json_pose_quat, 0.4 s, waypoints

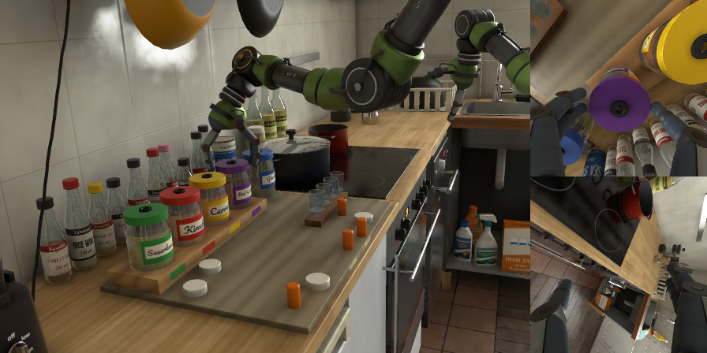R 352 -424 229, 61 -44 -65, 53 -38 76, 126, tips 0 -75 146, 12 74 147, -12 74 147. L 667 171 143, -1 -1 -100, 59 81 -1, 88, tips 0 54 145, 12 -52 146, -12 -52 146. Base. Camera -113 1100 460, 57 -77 -28, -81 -58 -6
{"right": {"position": [0.352, -0.424, 0.229], "rotation": [0.372, 0.809, 0.414, 0.189], "gripper": 0.126, "thumb": [0.000, -0.075, 0.146], "index": [0.012, 0.074, 0.147], "middle": [-0.012, 0.074, 0.147]}, "left": {"position": [0.667, 0.171, 0.143], "rotation": [0.003, -0.309, -0.951, 0.007], "gripper": 0.088, "thumb": [0.000, 0.054, 0.145], "index": [0.012, -0.052, 0.146], "middle": [-0.012, -0.052, 0.146]}, "base": [0.000, 0.000, 0.000]}

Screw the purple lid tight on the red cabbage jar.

{"right": {"position": [0.351, -0.423, 0.229]}, "left": {"position": [0.668, 0.172, 0.144], "rotation": [0.002, 0.079, -0.997, -0.002], "thumb": [0.000, 0.053, 0.146]}}
